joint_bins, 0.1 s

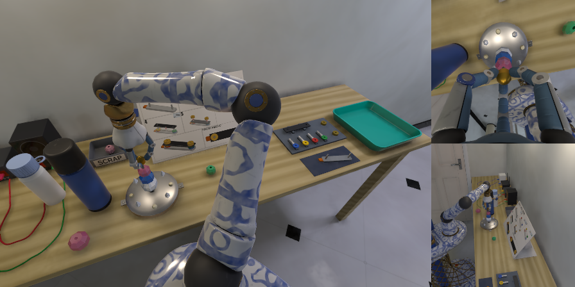R joints 81 49 99 107 -49 85 -165, 438 -113 1067, 1 -1 -100, -97 -23 -1, 22, tips 0 -18 147, 18 10 146, -15 9 146. Torso joints 535. Base. Camera -10 85 1562, 43 -57 -70, -80 -60 0

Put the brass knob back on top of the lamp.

127 128 127 128 128 128 128 13 128 128 128 128 128 128 128 128 128 128 128 128 128
